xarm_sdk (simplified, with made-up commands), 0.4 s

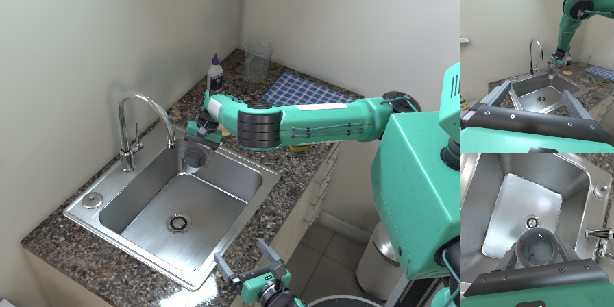R 593 -431 95, 33 24 -91, 94 -21 28, 75. L 520 39 270, 38 -92 -14, -92 -35 -20, 110. Camera 672 631 1207, -13 -69 -71, -99 13 5
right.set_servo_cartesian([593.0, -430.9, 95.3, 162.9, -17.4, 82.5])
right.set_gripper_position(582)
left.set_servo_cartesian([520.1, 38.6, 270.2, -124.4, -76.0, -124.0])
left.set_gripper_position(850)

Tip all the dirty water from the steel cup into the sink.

right.set_servo_cartesian([588.1, -427.1, 92.1, 155.7, -4.5, 92.4])
right.set_gripper_position(507)
left.set_servo_cartesian([519.8, 38.8, 270.2, -124.1, -76.0, -124.3])
